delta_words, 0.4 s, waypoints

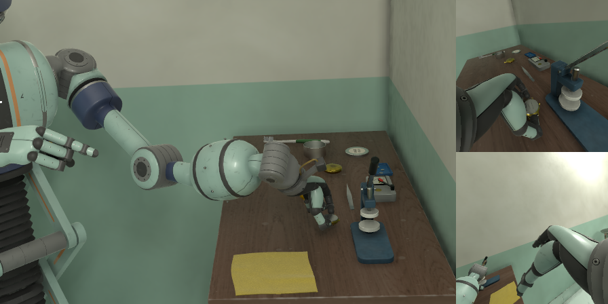R -266 387 1047, 80 51 33, 56 -41 -72, 61, tips 15 -7 124, 15 95 127, 6 43 74, -10 40 66. L 177 657 1302, 40 91 -10, -26 1 -97, 26, tips 17 -19 107, 16 -76 108, 6 -44 64, -10 -42 57. Camera 680, -2 35 94, 100 6 0

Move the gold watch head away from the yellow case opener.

R right 0 tipaway 0 close 13t500509501i500493495m500500500r500501500 L left 30 up 5 near 5 cw 16 close 15t500491497i501511496m500499499r500500499
